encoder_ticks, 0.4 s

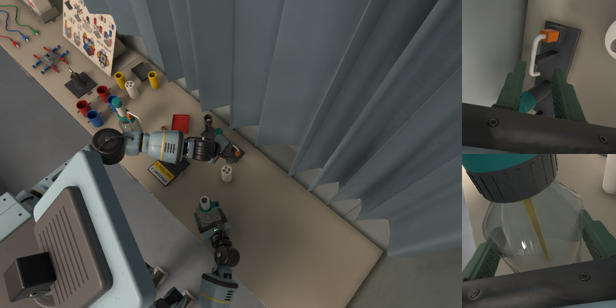R joints 8 15 -18 106 -112 50 -58, 417 -53 64, 45 83 -33, 88 -47 0, 82. L joints 90 8 -100 60 55 -54 149, 665 37 129, 59 -6 -80, -79 13 -60, 30. Torso joints 510. Base. Camera 219 -314 1282, 34 25 -91, 61 -79 1
2144,2216,1849,3251,775,2616,1392,82,3075,2141,906,2734,2674,1439,3746,30,510,0,0,2048

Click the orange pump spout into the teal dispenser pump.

2146,2216,1847,3249,771,2620,1398,72,3069,2119,914,2703,2646,1433,3803,30,510,0,0,2048
